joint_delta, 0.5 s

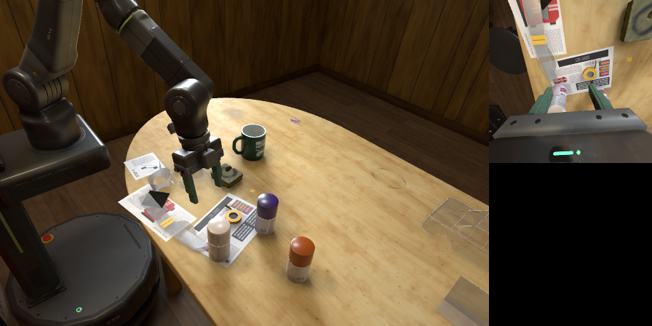R joints 59 43 87 -7 39 27, 270 -518 124, 3 -22 -98, 99 16 0, 70. Torso joints 416. Camera -54 -1039 680, 51 60 -61, 78 -63 3

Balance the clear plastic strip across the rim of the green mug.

R563493579565529400500
